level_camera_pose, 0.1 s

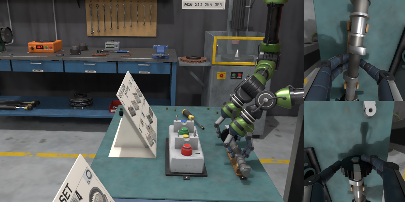R 337 539 1152, -4 100 0, 100 4 -3, 54, tips 0 -37 144, 12 24 144, -12 44 147. L 332 544 991, -4 100 0, -100 -4 4, 15, tips 0 16 144, 12 -16 146, -12 -16 146. Base. Camera 585, 0 32 95, 100 -1 0
R584635538496600500600504497054t500500500i500500500m500500500 L583636498496600500400496504015t500500500i500500500m500500500 B500500500

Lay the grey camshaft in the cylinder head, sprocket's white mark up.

R584634538496600500600504496039t500526493i500497500m500466493 L583635498496600500400496504000t500477489i500518492m500518492
